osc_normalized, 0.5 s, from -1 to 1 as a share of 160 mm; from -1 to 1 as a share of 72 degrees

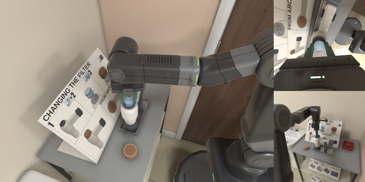R 572 -97 1037, 0 0 -100, -98 -19 0, 39. Base. Camera 488 311 1558, 8 -66 -75, -99 -10 -2

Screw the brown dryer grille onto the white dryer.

[0.002, 0.023, 0.093, 0.000, 0.002, 0.007, -0.38, 0.000, 0.000, 0.000]
